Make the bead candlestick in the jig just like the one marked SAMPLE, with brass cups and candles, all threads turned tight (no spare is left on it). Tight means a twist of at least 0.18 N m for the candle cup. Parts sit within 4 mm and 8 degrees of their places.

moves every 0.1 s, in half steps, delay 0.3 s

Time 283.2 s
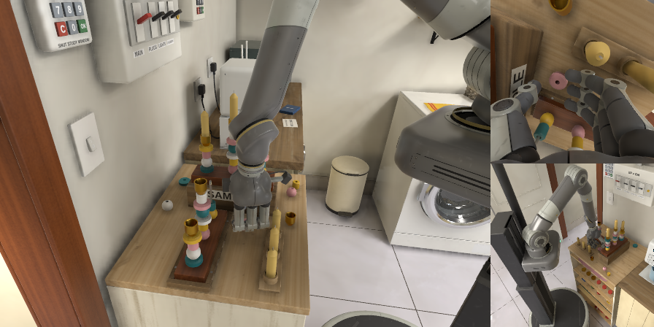C529 R504632411497599513520513403048t500429676i530497667m500500671r470496667e542472411

hold
R501506502t500497500
R501514502
R500524500
R500530500
R501526502
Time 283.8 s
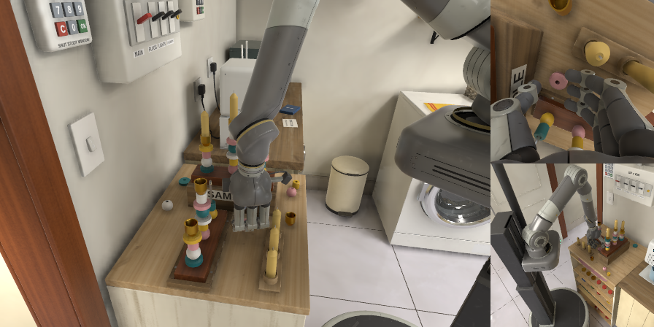C529 R504633411497599513519513403049t500428676i530497667m500500671r470496667e541473411

R501518502
R500508500
R500504500
hold
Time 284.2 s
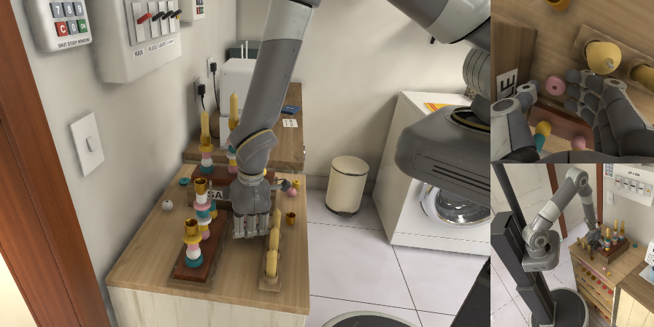C529 R504639411497599513519513403050t500427676i530497667m500500671r470496667e538477409

Rm500502502
Rm500503502
hold
Rt500509501
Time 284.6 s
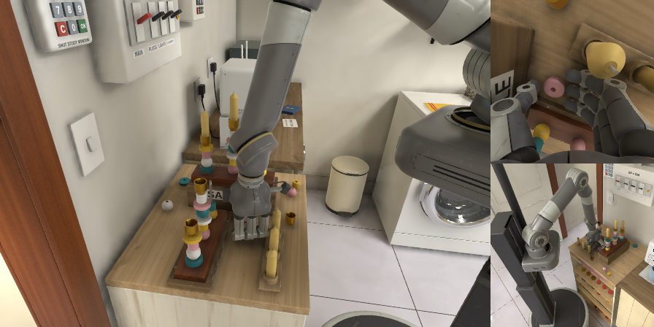C529 R504639411497599513519513403049t500427676i530497667m500499670r470496667e537477409

R500502500
Rt500510502
Rt500508501
Rt500507500
Rt500507500
Rt500507500
